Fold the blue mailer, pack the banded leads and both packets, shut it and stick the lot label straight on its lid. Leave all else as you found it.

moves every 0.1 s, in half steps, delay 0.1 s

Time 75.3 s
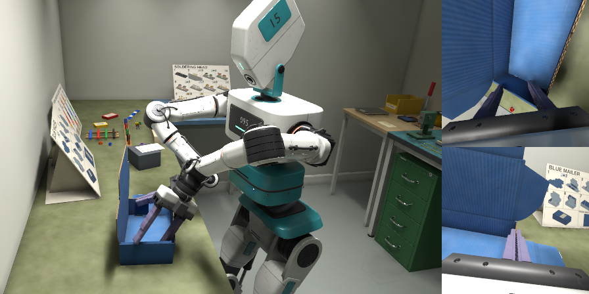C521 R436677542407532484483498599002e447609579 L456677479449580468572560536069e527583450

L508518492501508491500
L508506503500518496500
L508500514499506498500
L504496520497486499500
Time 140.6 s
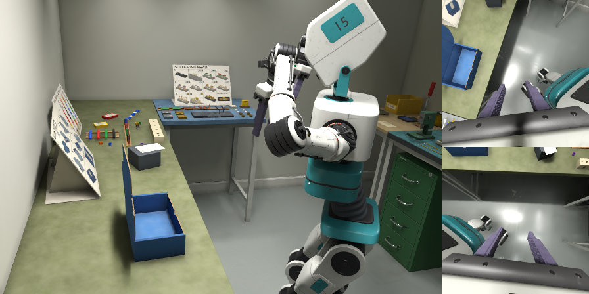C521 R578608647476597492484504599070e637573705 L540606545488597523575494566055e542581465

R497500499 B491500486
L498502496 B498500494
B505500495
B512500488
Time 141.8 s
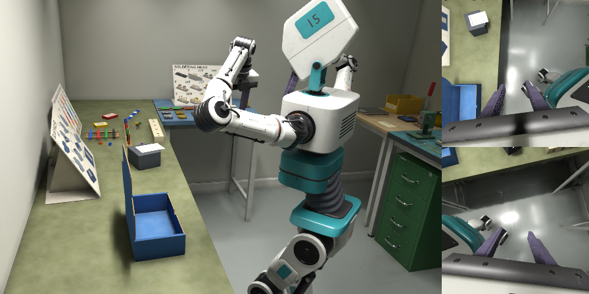C521 R577608670475597499512504599070e652572707 L513606582495597525590494542055e498581501

B559496428
B562496425
R502500499 B564495422
R503500501 B565495420
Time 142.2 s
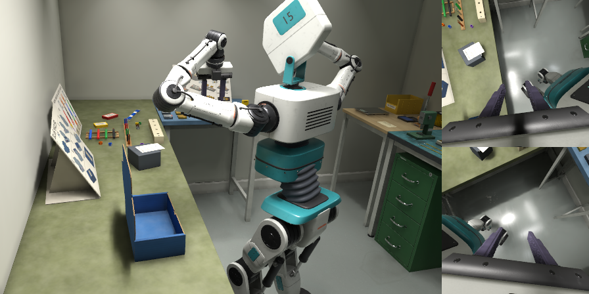C521 R577608691475597505534504594070e659573711 L495606620501597526598494521055e463581544

B566495420
B566495420
B565495420
B564495422
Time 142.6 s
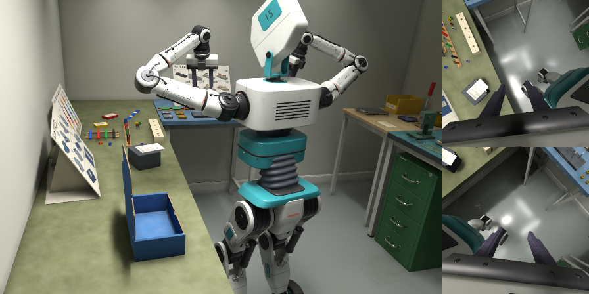C521 R583608715477597511556504582070e667573713 L485607666507597524600494496055e435581600

B562496425
B559496428
B556497432
B552497437
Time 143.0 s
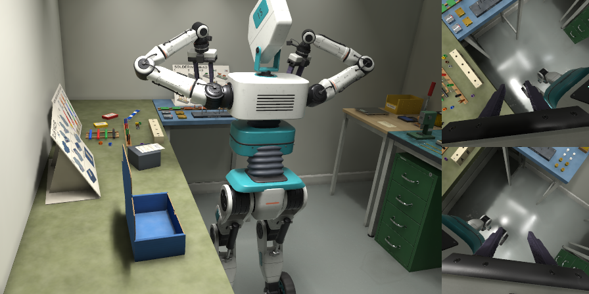C521 R593608734480597516574504567070e674573714 L487607710513597522596494473055e423581658

B547497443
B542498449
B536499455
B530499462
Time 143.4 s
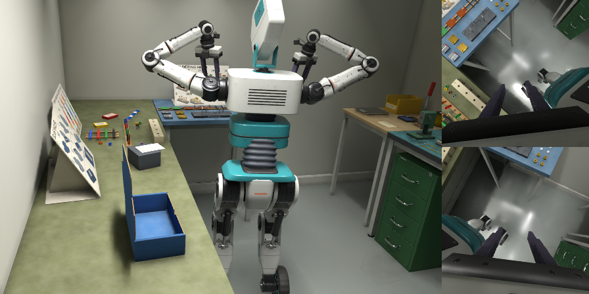C521 R604608747483597519584504554070e680573713 L494606741516597519590494457055e423581703

R497500499 B525499470
B518500478
L499500498 B511500486
R499498498 L497500497 B505500495
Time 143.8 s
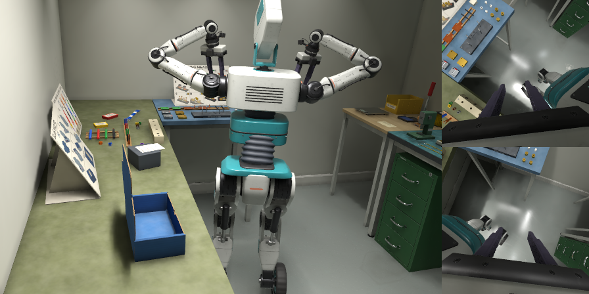C521 R609608753485597520589504546070e683572712 L500607756518597518586494449055e426581727

B503500503
L499500498 B507500512
B513500521
R499502503500498500500 B520501530
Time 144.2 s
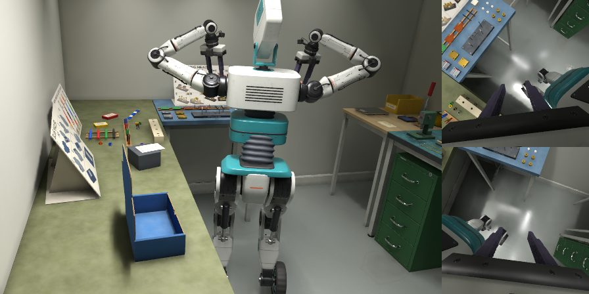C521 R608608756484597520588504548070e683572715 L499606756517597519587494451055e426581729

R499500503 B525501538
L498500501500498500500 B530501545
R498500501 B534501552
B538502559
